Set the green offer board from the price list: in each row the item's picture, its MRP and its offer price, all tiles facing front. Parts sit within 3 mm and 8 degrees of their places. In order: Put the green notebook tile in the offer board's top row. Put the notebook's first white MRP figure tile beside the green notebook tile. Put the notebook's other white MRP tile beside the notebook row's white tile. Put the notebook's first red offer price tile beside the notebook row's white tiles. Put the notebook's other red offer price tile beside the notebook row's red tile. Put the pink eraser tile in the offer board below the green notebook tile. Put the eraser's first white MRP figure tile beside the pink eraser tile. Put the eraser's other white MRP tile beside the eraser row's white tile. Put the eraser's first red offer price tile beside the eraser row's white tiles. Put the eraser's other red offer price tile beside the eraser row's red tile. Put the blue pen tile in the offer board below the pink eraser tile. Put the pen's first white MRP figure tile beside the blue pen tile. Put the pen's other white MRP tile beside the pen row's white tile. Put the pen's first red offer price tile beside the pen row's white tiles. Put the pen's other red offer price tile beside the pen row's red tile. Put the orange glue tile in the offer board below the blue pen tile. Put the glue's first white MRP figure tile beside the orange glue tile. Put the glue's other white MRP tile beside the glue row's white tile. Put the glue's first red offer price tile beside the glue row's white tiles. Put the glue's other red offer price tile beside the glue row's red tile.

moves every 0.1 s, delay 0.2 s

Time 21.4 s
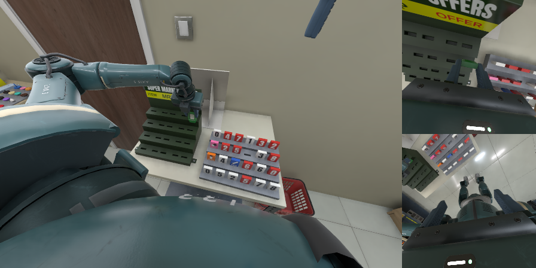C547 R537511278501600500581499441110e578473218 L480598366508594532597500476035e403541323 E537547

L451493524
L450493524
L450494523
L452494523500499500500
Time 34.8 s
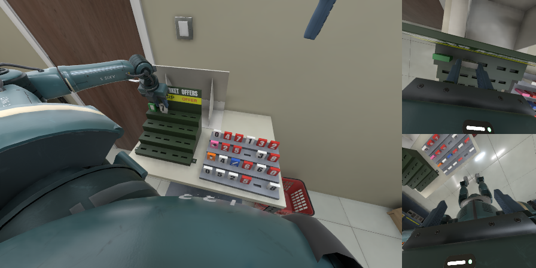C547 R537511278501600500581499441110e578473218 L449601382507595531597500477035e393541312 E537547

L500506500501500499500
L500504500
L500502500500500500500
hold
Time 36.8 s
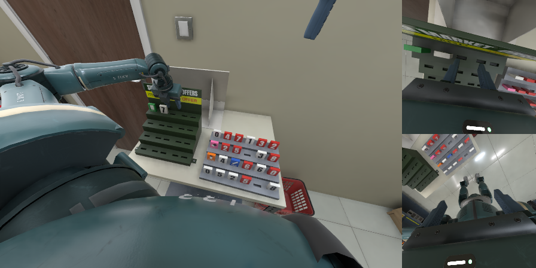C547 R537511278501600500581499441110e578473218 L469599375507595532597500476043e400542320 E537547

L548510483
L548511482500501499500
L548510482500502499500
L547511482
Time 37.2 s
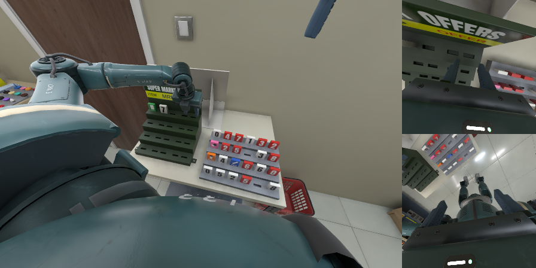C547 R537511278501600500581499441110e578473218 L490603368508594532597500475043e414541331 E537547

L545511483499501500500e541501518
L540511485
L533512488
L522512492
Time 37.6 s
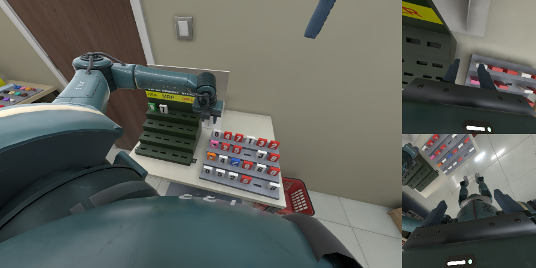C547 R537511278501600500581499441110e578473218 L509608361508595531596500474043e431542339 E537547

L511510496
L504507499
L501504499
hold
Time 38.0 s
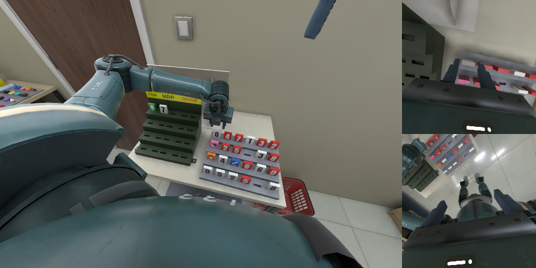C547 R537511278501600500581499441110e578473218 L515612359508595531596500474043e437545340 E537547

hold
hold
hold
L499507500501500500500
L499515499
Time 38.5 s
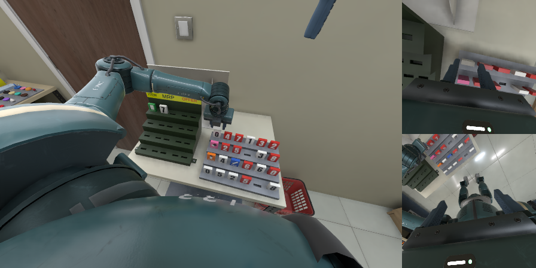C547 R537511278501600500581499441110e578473218 L515612359508595531596500474043e437545340 E537547

L499517499
L500513500
L500507500
hold
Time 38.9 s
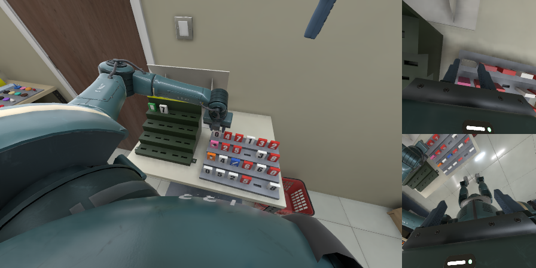C547 R537511278501600500581499441110e578473218 L515618359508594532596500474043e438547340 E537547

hold
L500500500500500501460
L500500500500500501460
L500500500500500500460
L499500501500500500464
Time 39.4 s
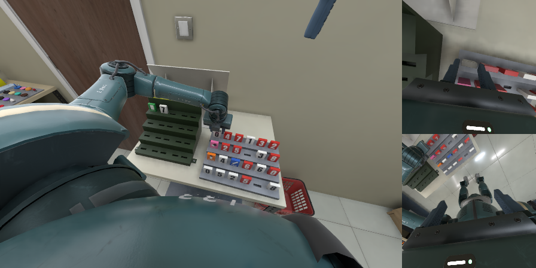C547 R537511278501600500581499441110e578473218 L515619359508594532596501473036e438548340 E537547

hold
L500500500
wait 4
L500494500
L499487500
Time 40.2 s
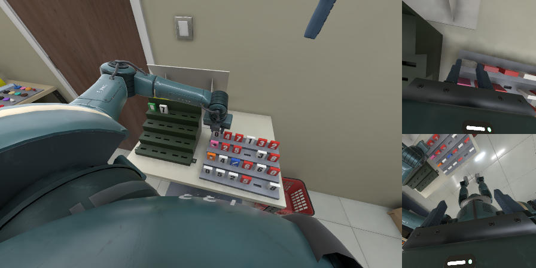C547 R537511278501600500581499441110e578473218 L515619359508594532596501473035e438548340 E537547

L497475501
Re500500499 L492465503e488483498
L482462507
L472465512500499500500
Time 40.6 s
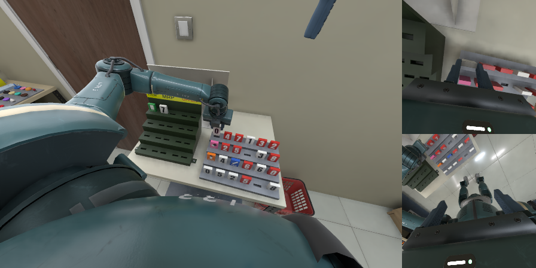C547 R537511278501600500581499441110e578473218 L513609359508594532596501473035e435543340 E537547

L462471516
L456478518500499500500
L452486519
L451490520500499500500
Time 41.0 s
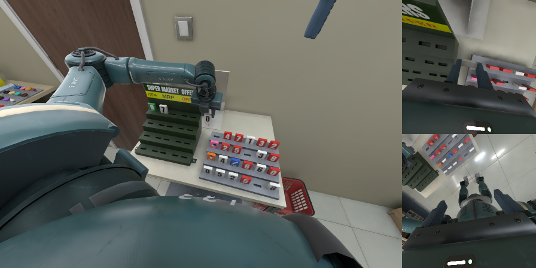C547 R537511278501600500581499441110e578473218 L498597365508594532597501475035e420539334 E537547

L450493521
L450494521500499500500
L452497519
L455500518500498500500
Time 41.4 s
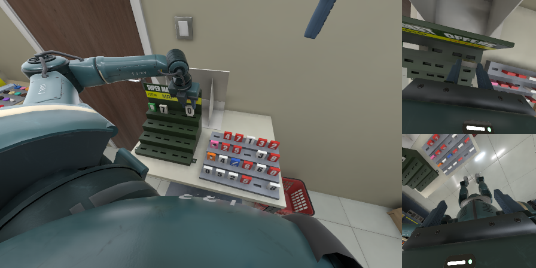C547 R537511278501600500581499441110e578473218 L477593374508594532597500476035e405540324 E537547

L463504515
L472507512
L485509507
L494510502
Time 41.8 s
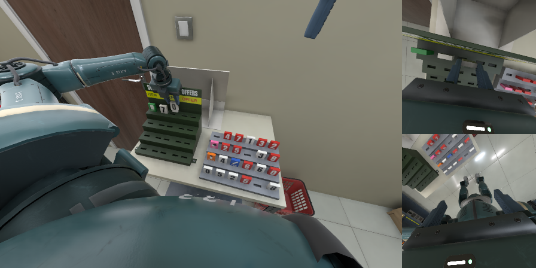C547 R537511278501600500581499441110e578473218 L461594380508594532597500477035e397541317 E537547

hold
L500502500
hold
hold
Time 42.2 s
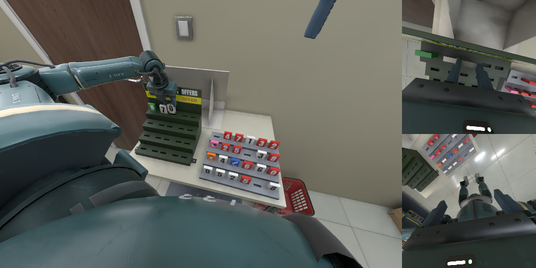C547 R537511278501600500581499441110e578473218 L459597380508594532597500477035e396541316 E537547

hold
L501501500500500501500
L501502499501500502500
L501503499501500503500
L501504499501500503500
L501506499501500503500
L500506499
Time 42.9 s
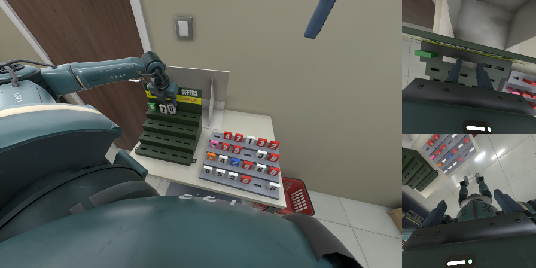C547 R537511278501600500581499441110e578473218 L460598380505594533597503477035e397541317 E537547

L500506500
L500505501
L500504501
L500502500
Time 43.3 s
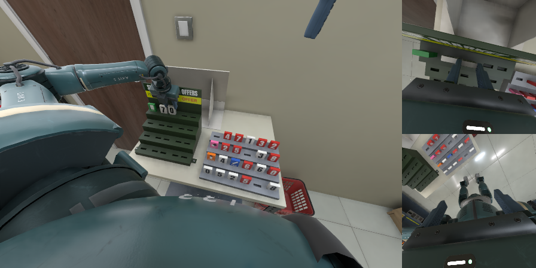C547 R537511278501600500581499441110e578473218 L460600380503594534597505477035e398541318 E537547

hold
hold
L500502500500500500510
L500502500500500500504
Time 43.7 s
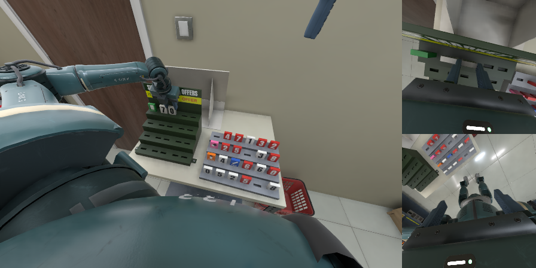C547 R537511278501600500581499441110e578473218 L460601380503594534597505477035e398542318 E537547

hold
hold
L500498500
L500493500
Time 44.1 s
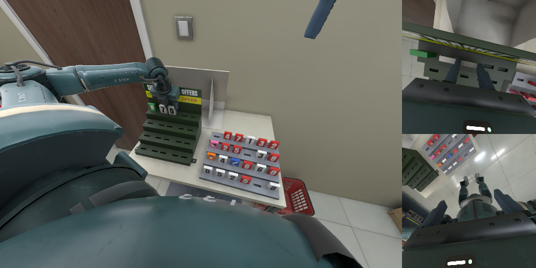C547 R537511278501600500581499441110e578473218 L460601380503594534597505477039e398542318 E537547

L504489498
L512490493
L522496488500500500504
L532502482499501500500
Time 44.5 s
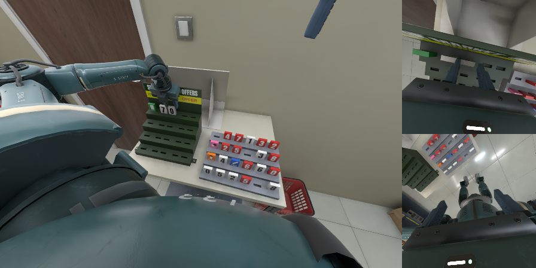C547 R537511278501600500581499441110e578473218 L462598379503594534597505477039e398541318 E537547

Re500500499 L540507477e519497518
L544509475500501499500e524496520
L545509474
L545510473499501499500
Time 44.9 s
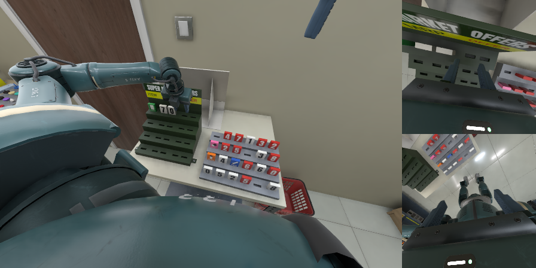C547 R537511278501600500581499441110e578473218 L478600370504594534597505476043e406540325 E537547

L546510474
L546510474499501498500
L545510473499501498500e540502518
L545509473e543500517
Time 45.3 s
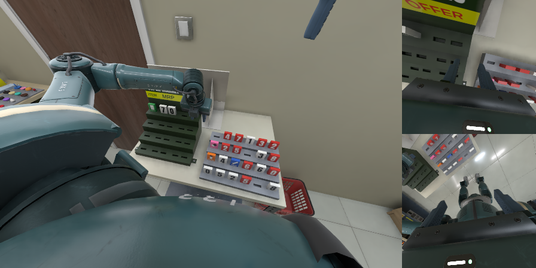C547 R537511278501600500581499441110e578473218 L498604359505594533597503475043e421542335 E537547

L546509474499501499500
L546509474499501498500
L544509474
L542509475
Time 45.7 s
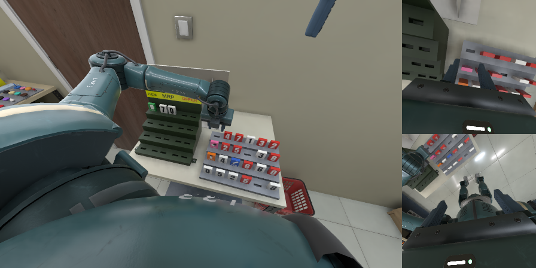C547 R537511278501600500581499441110e578473218 L517608348507595532597501474043e440543341 E537547

L538510478499501499500
L531511482
L520512488
L510511494
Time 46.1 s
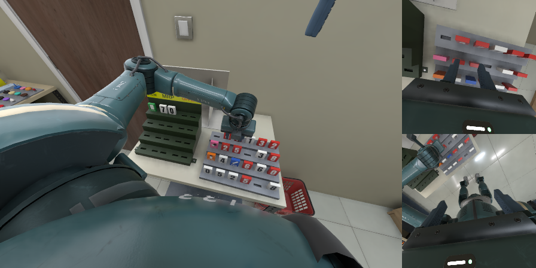C547 R537511278501600500581499441110e577473218 L533612339508595531596500473043e457547342 E537547

L503508498
L501504500
hold
hold
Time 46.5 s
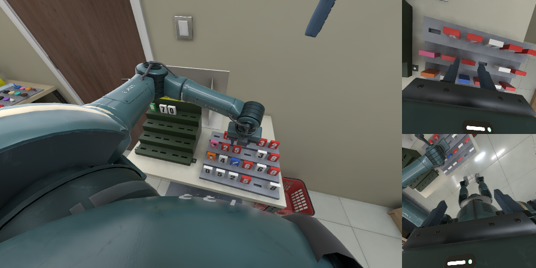C547 R537511278501600500581499441110e577473218 L536616338509595531596500473043e461549342 E537547

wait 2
L499507500501500500500
L499515500501500501500e504504499
L500518500501500501500e504505499
L501516500e503506499
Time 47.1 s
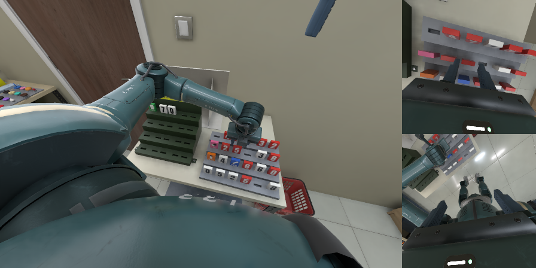C547 R537511278501600500581499441110e578473218 L536618338509594532596500473043e461550342 E537547

L500512499
L500507500
hold
hold
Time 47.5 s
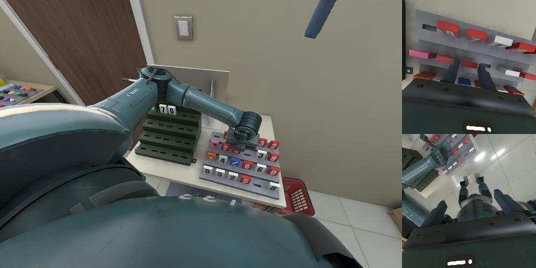C547 R537511278501600500581499441110e578473218 L536624337508594533596501473043e463552341 E537547

L500500500500500500460
L500500500500500500460
L500500500500500500462
hold
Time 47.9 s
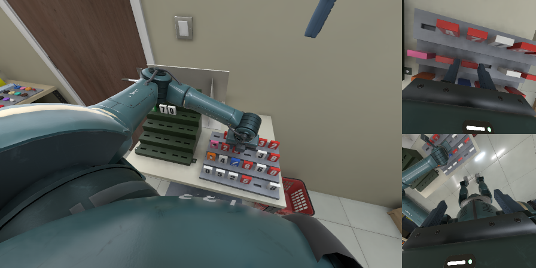C547 R537511278501600500581499441110e578473218 L536624338508594533596501473036e463552341 E537547

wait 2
L500494500
L499486500
L497472502
L494461504500499500500
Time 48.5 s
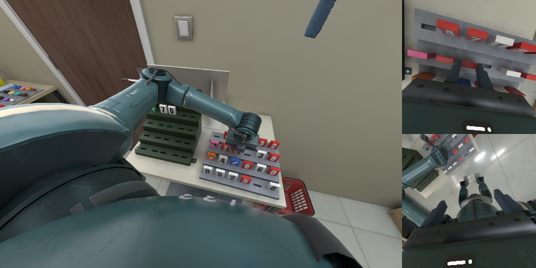C547 R537511278501600500581499441110e578473218 L536622338508594533596501473035e462551341 E537547

L487459509
L478463515
Re501500500 L468473521e461483500
L459483527500499500500
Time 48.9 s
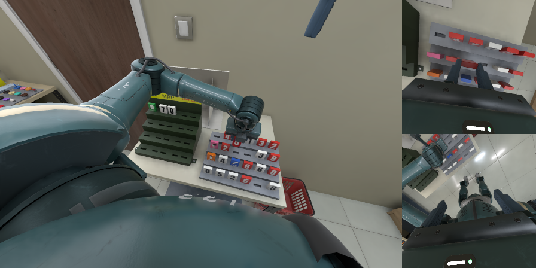C547 R537511278501600500581499441110e578473218 L532607340508594533597501474035e454543342 E537547

L455490530
L454493531
L453493531500499500500
L453493531
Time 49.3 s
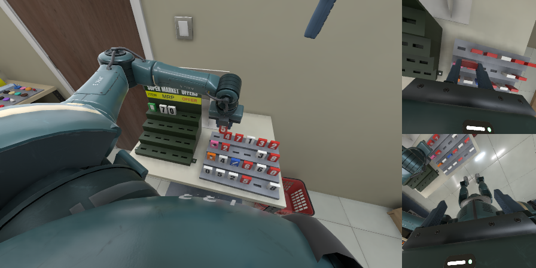C547 R537511278501600500581499441110e578473218 L515600351508594532597500475035e433540339 E537547

L453493531500499500500
L453494531
L455495530500499500500
L458496528
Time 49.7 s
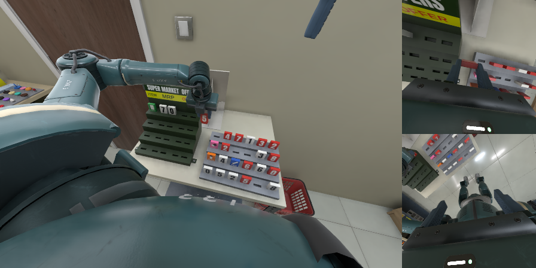C547 R537511278501600500581499441110e578473218 L494597364508594532597500476035e414541331 E537547

L464499524500499501500
L473502518
L484506511
L493508505
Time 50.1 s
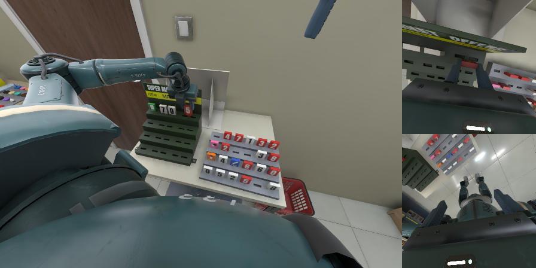C547 R537511278501600500581499441110e578473218 L478596375507595532597500477035e405541325 E537547

L498506501
hold
hold
hold
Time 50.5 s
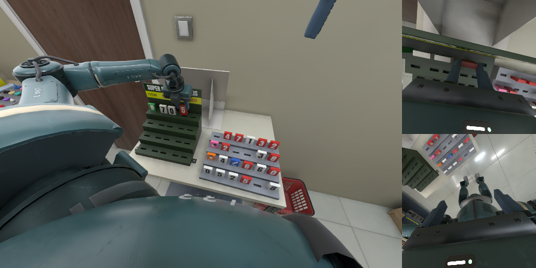C547 R537511278501600500581499441110e578473218 L474599377507595532597500477035e404541324 E537547

hold
L500501500
L500502499501500499500
L500504499
L500505499
L500505500
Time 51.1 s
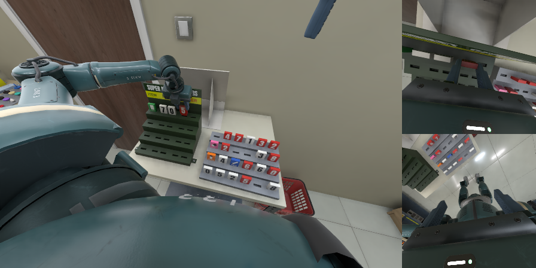C547 R537511278501600500581499441110e578473218 L474600377508594533597500477035e404542324 E537547

L500506500
L500506500
L500506500
L501505500
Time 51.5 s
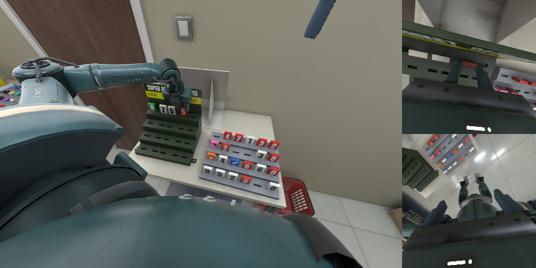C547 R537511278501600500581499441110e578473218 L474602377508594533597500477035e404542324 E537547

hold
hold
L500501500
hold
L500500500500500500500
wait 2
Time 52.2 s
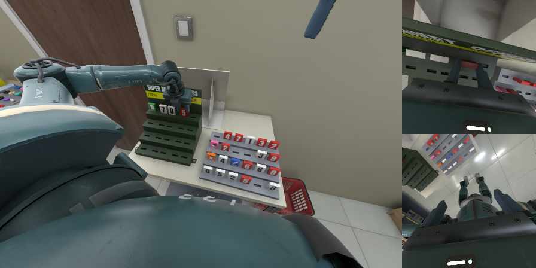C547 R537511278501600500581499441110e578473218 L475603377508594533597500477035e404542324 E537547

hold
L500500500500500500510
L500500500500500500508
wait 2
L500498500
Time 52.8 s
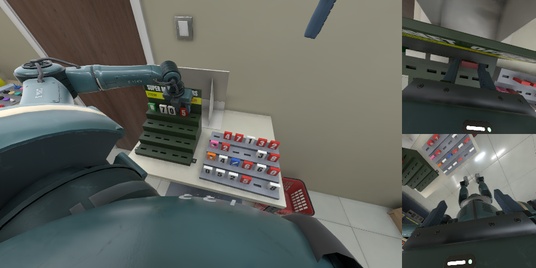C547 R537511278501600500581499441110e578473218 L475603377508594533597500477043e404542324 E537547

L500493500
L501489498
L505487495
L511491488
L520499479
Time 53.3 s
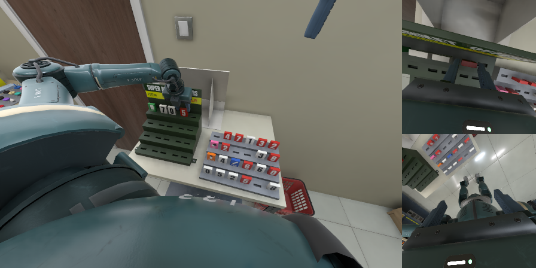C547 R537511278501600500581499441110e578473218 L475600376508594533597500477043e404542324 E537547

L527506470
L533510464
L535512461499501500500
L536513461e528502518
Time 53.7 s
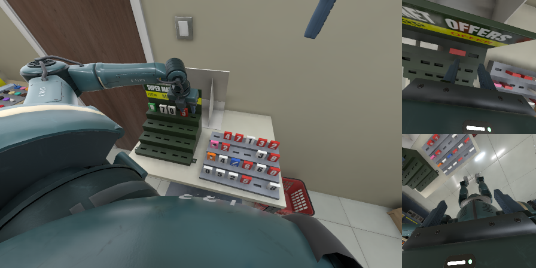C547 R537511278501600500581499441110e578473218 L484600366508594533597500477043e409542328 E537547

L536513461
L536512461
L536512460499501500500
L536512460
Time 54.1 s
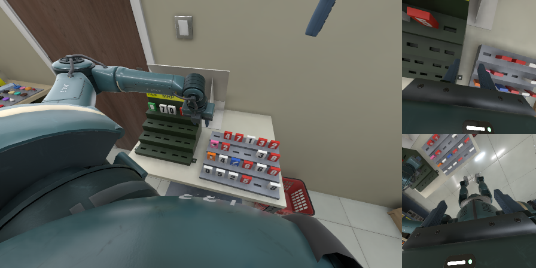C547 R537511278501600500581499441110e578473218 L500604350508594533597500476043e423544336 E537547

L536512460
L535513460499501499500
L535513460e552512504
L536512460499501500500e555510501
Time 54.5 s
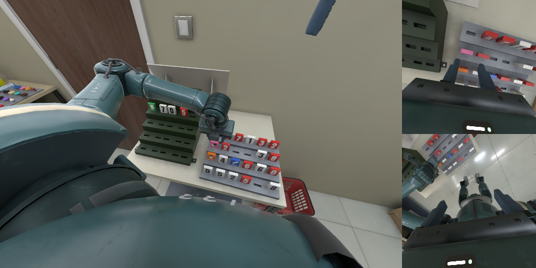C547 R537511278501600500581499441110e578473218 L515610333508594532597500475043e444549341 E537547

L536512461
L535512462
L531512465
L525513472
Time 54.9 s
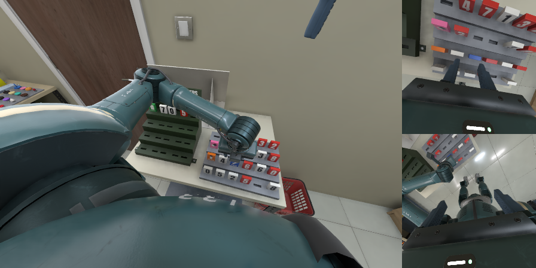C547 R537511278501600500581499441110e578473218 L531615316508595532597500474043e467555340 E537547

L517513480
L509512490
L503509496
hold
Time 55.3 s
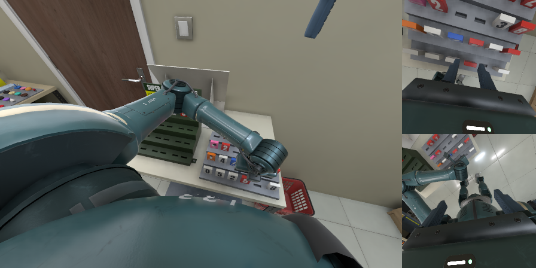C547 R537511278501600500581499441110e578473218 L540621306508594532597500474043e479560336 E537547

L500501500
L500500500500501500500
hold
hold
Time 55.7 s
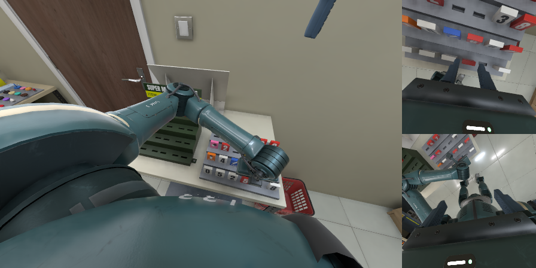C547 R537511278501600500581499441110e578473218 L541623305509594532597500474043e479561336 E537547

L501508500
L501515500501501501500
L500517500
L500513500
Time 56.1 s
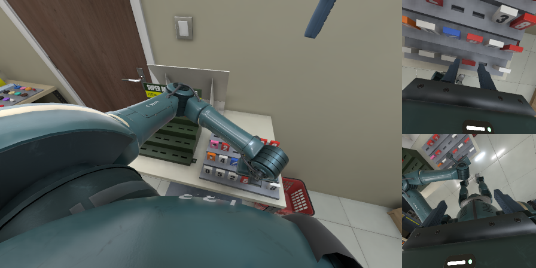C547 R537511278501600500581499441110e578473218 L541625305509594532596500473043e479562335 E537547

L500508499
L500503500
hold
L500500500500500500460
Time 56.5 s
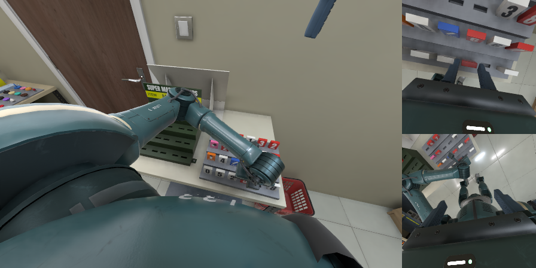C547 R537511278501600500581499441110e578473218 L541629305508594532596501472043e480564334 E537547

L500500500500500500460
L500500500500500500460
hold
hold
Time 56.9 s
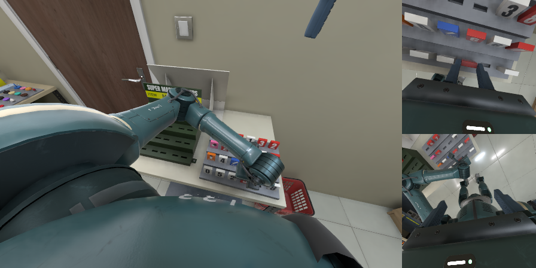C547 R537511278501600500581499441110e578473218 L541629305508594532596501472035e480564334 E537547

hold
L500494500
L499487501
L498476502e499484505
L496467505
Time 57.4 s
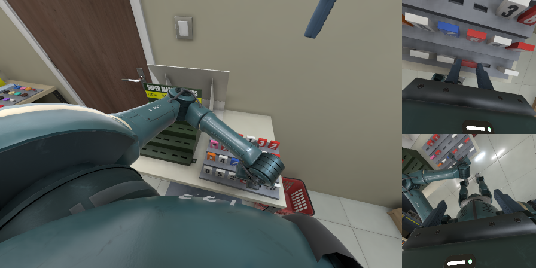C547 R537511278501600500581499441110e578473218 L541628305508594532596501472035e479563335 E537547

L491463513500499500500
L483467521
L476474530
L472481536500499500500
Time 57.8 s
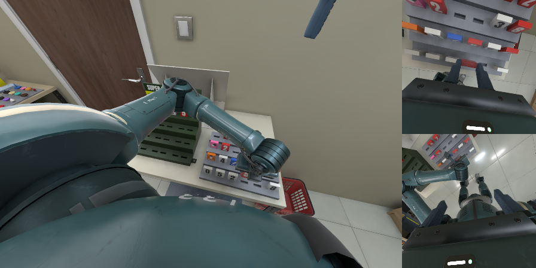C547 R537511278501600500581499441110e578473218 L539616308508594532596501473035e477556338 E537547

L470486540
L468489540
L468489541500499500500e448486500
L468489541
